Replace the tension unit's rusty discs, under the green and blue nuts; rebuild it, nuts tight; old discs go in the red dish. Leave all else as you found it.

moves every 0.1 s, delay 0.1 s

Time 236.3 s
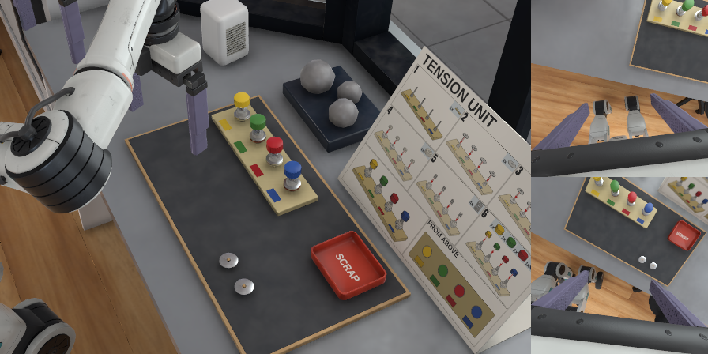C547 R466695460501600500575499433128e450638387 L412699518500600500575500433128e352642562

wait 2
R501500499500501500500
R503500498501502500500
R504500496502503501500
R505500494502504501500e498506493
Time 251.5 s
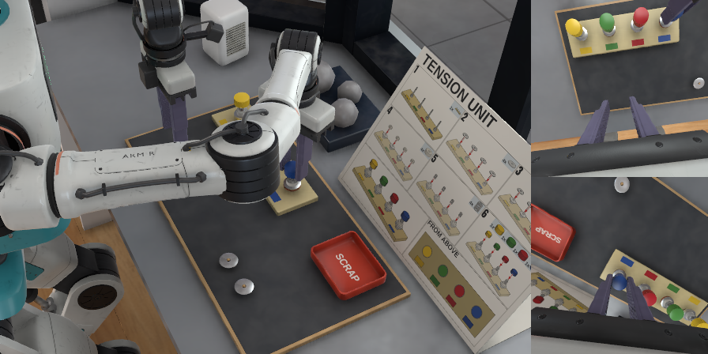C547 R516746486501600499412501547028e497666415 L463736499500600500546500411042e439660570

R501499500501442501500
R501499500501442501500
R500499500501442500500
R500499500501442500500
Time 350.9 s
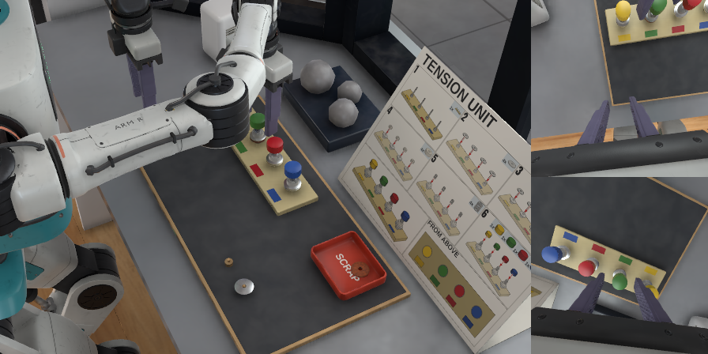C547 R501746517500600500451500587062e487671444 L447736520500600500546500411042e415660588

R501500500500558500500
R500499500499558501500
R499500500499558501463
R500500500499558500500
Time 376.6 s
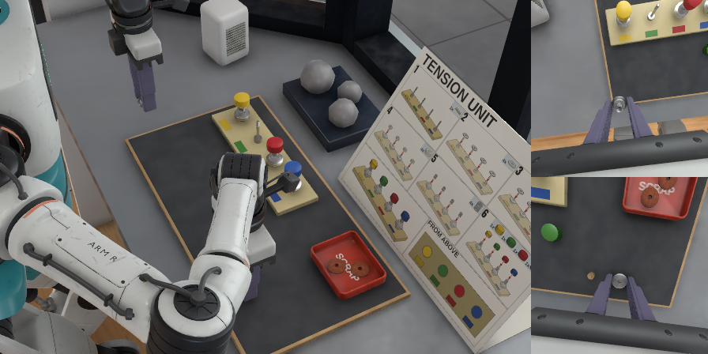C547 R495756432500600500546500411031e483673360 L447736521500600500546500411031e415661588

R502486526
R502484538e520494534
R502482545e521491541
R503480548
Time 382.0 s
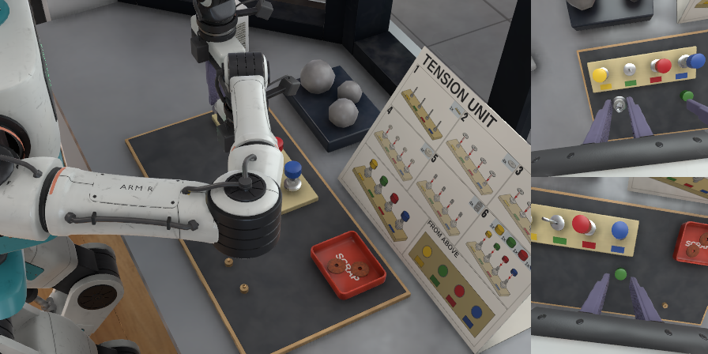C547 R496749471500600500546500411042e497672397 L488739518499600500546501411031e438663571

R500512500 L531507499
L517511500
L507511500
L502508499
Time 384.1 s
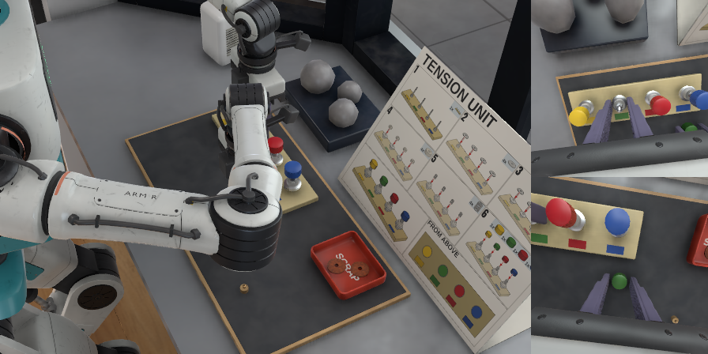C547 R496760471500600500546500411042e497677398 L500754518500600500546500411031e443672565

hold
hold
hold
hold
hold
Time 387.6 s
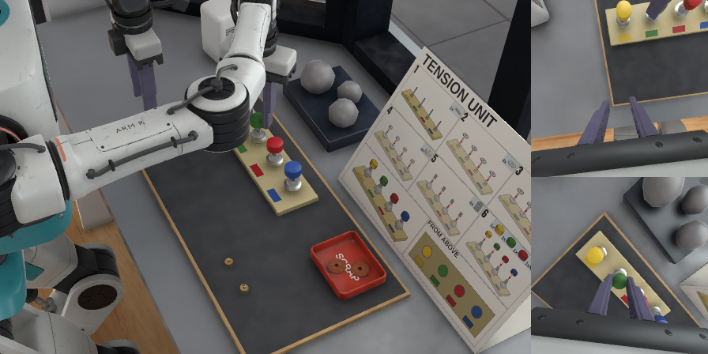C547 R500745517501600500592500461029e487672444 L447736521500600500546500411042e415661588

R501502500500549500500
R501502500500558500500
R501502500500558501500
R501502499500558501500
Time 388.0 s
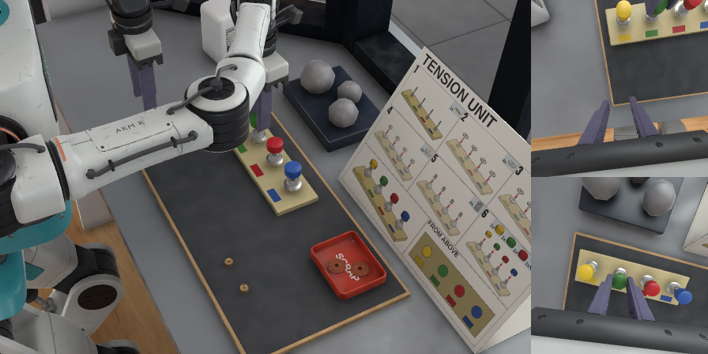C547 R500745517500600500536500407029e487672444 L447736521500600500546500411042e415661588

R501502499499558500500
R501502499499558500500
R501502499500559500500
R501502499499559500500
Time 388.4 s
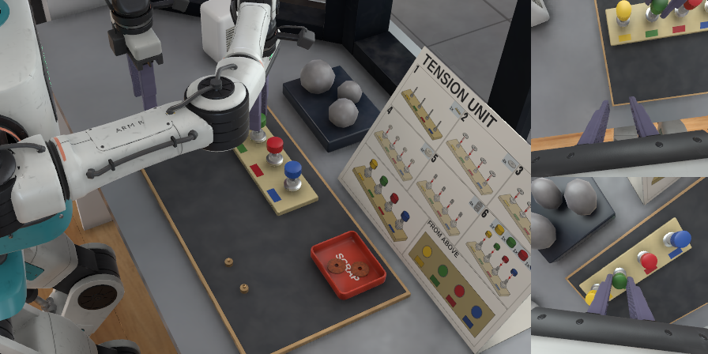C547 R500745518501600501451501413029e487672444 L447736521500600500546500411042e415661588

R501502498499558501500
R501502498500558501500
R501502498499558501500
R500502498499558501500
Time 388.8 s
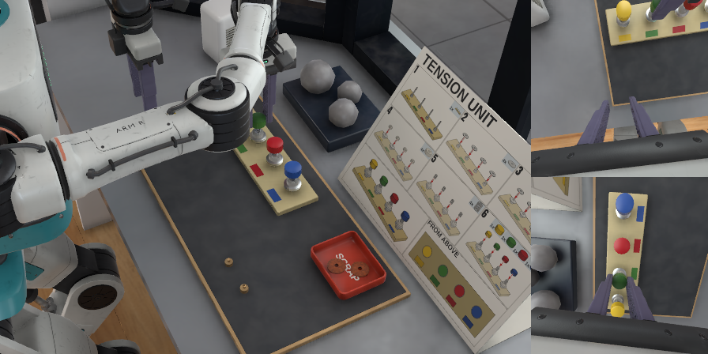C547 R500745518500600501402500483029e487672444 L447736521500600500546500411042e415661588

R500502498499559500500
R500502498499559501500
R500502498499558501500
R500502498499558501500
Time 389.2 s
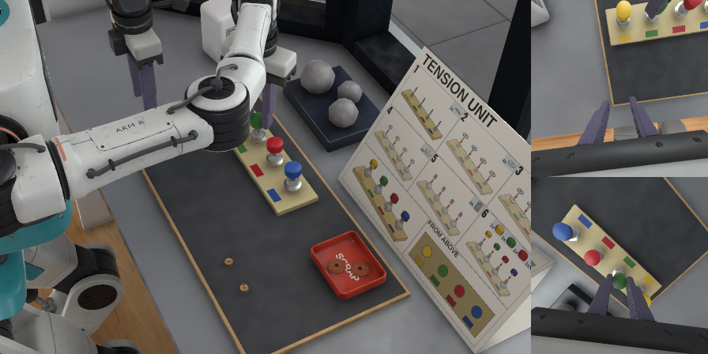C547 R501745518501600501425500566029e487672444 L447736521500600500546500411042e415661588

R499502498499558501500
R499502498499558501500
R499502499499558501500
R499502499499558501500
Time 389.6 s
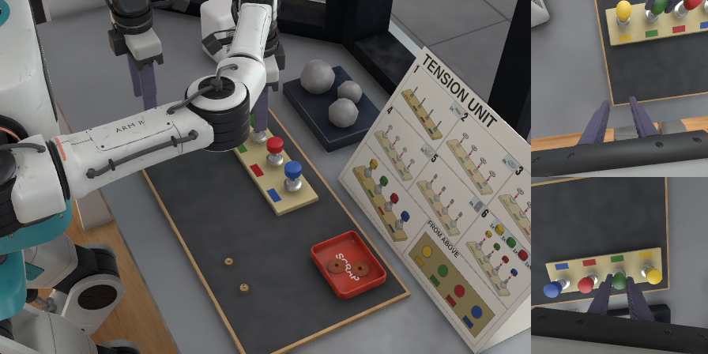C547 R501745517501600501503499600029e487672444 L447736521500600500546500411042e415661588

R499502499499558500500
R499502499499558501500
R499502499499558501500
R499502499499558501500
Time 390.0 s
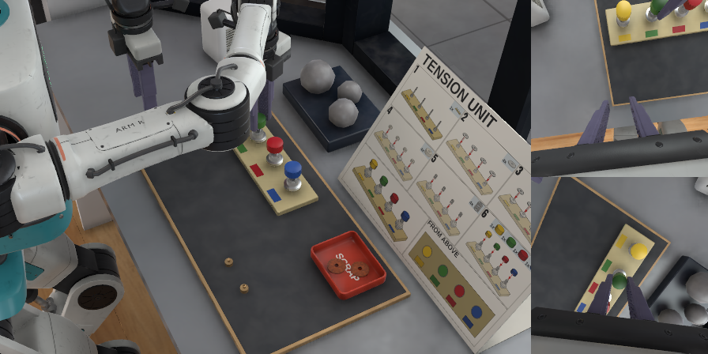C547 R501745517501600501579499561029e487672443 L447736521500600500546500411042e415661588

R499502500499554501533
R500502500499535501500
R500502500499510501500
R500502500500479501500
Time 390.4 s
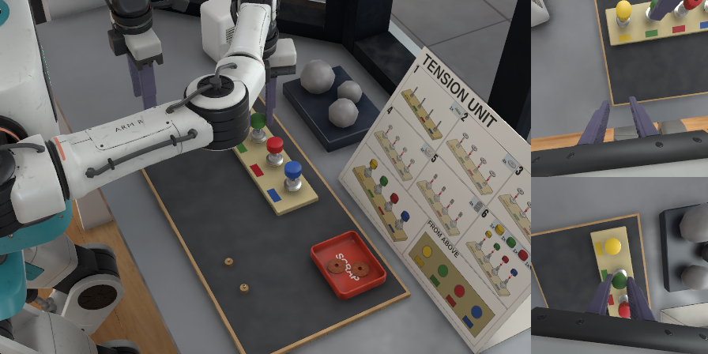C547 R501746517501600500599499515052e487672444 L447736521500600500546500411042e415661588

R499500500500455500500
R500499500501445500500
R500499500501443500500
R500500499500443500500
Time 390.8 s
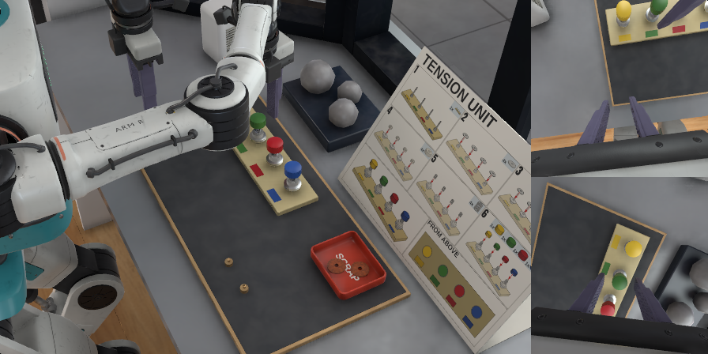C547 R501746517500600500560500580062e487672444 L447736521500600500546500411042e415661588

R500500500500442499500
R500500501501442499500
R500500500501443500500
R500500500500443500500
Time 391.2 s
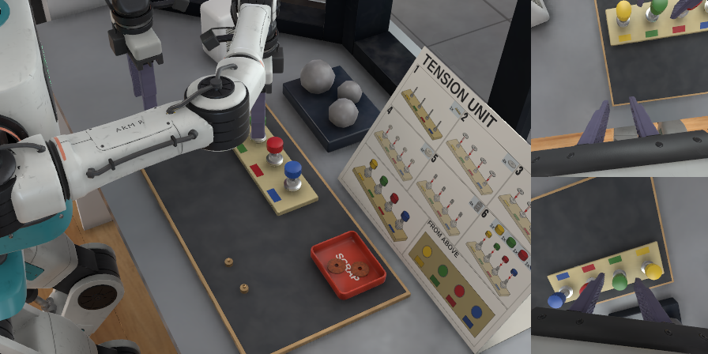C547 R500746517500600500476500597062e487672444 L447736521500600500546500411042e415661588

R500500500500443500500
R500500500500443500500
R501500500501443500500
R500500500501443500500
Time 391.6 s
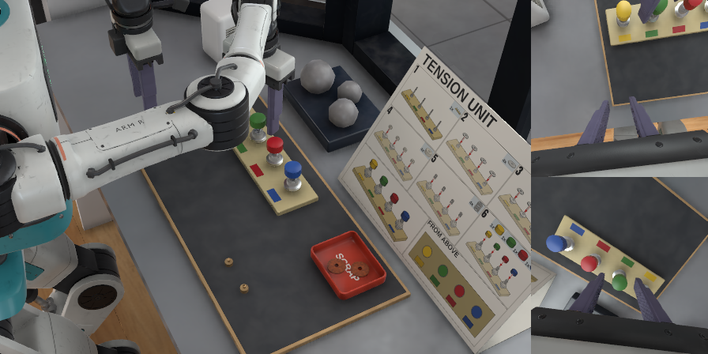C547 R501746517500600500410500543062e487672444 L447736521500600500546500411042e415661588

R500500500501443500500
R500500500500443500500
R500500500500443499464
R500500500501443500500
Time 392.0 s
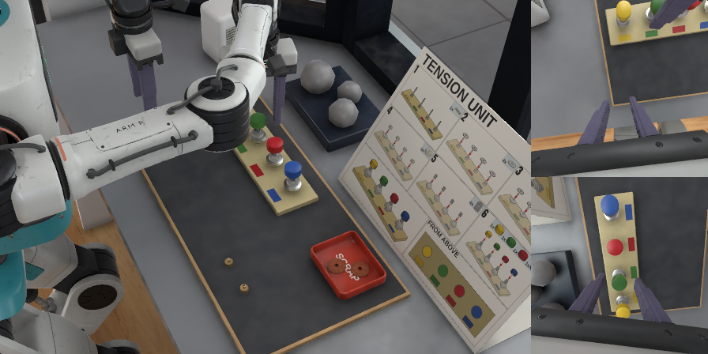C547 R500746517501600500409500458062e487672444 L447736521500600500546500411042e415661588

R501500500500447500500
R500501500500467500500
R499500500500489500500
hold
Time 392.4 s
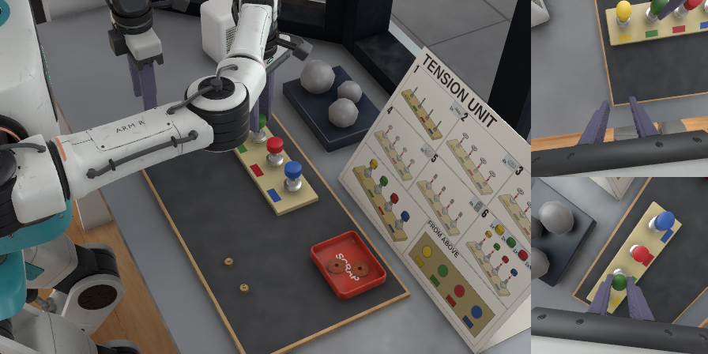C547 R501746517500600500442500418029e487672444 L447736521500600500546500411042e415661588

hold
R499500500500500500496
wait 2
R499500500500525500500
R499500500500549500500
R499500500500557500500
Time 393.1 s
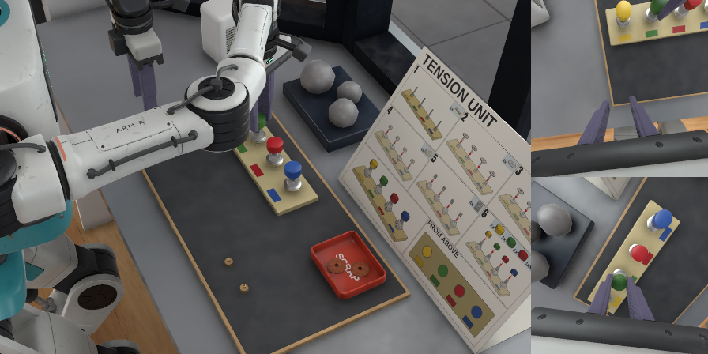C547 R501746517501600500423500436028e487672444 L447736521500600500546500411042e415661588

R499500500500557500500
R500500500500557500500
R500500500500557501500
R500500500500557500500
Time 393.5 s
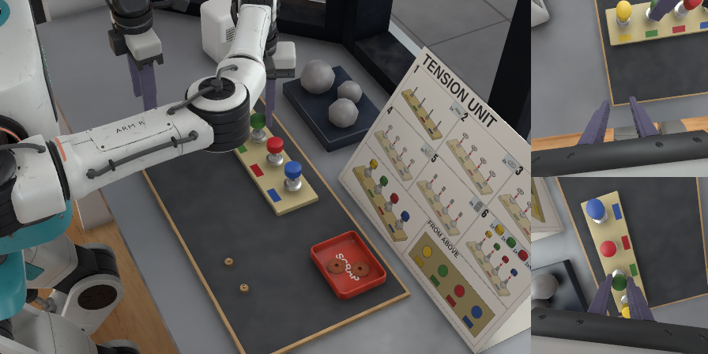C547 R500746517501600500402500518028e487672443 L447736521500600500546500411042e415661588

R501500500499557500500
R501500500500557501500
R501500500500557500500
R501500500499557500500
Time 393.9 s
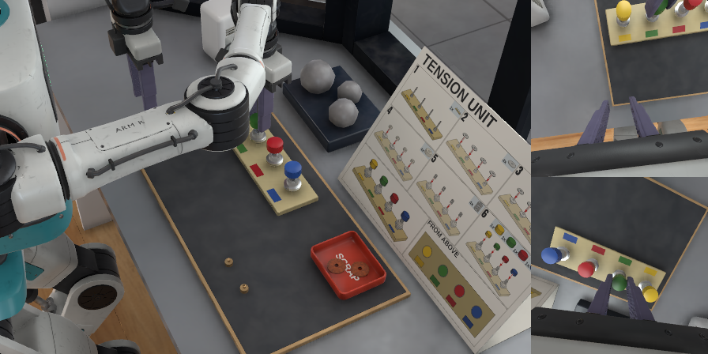C547 R500746517500600500451500587029e487672444 L447736521500600500546500411042e415661588

R502500500499557500500
R502500499499557500500
R502500499499558500500
R502500499499558500500
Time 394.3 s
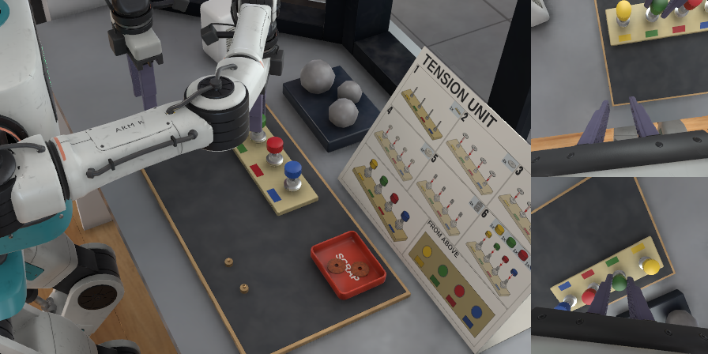C547 R500746518500600501536499593028e487672444 L447736521500600500546500411042e415661588

R502500498499557500500
R501500498499557500500
R501500498499553501533
R501500498499534501500
